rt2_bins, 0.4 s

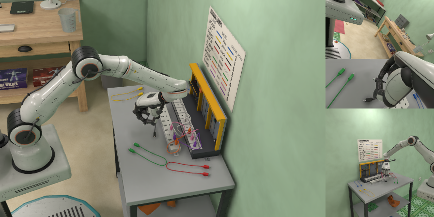R 592 38 885, 0 4 -100, -54 84 4, 0, tips 25 51 154, 26 79 156, 9 64 89, -14 61 79, -31 60 72. Base. Camera 66 -1074 2033, 37 66 -65, 89 -45 4

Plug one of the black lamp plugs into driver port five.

0 133 127 145 154 113 80 255 129 132 126 129 125 126 128 128 128 128 128 128 128 128 128 128 128 128
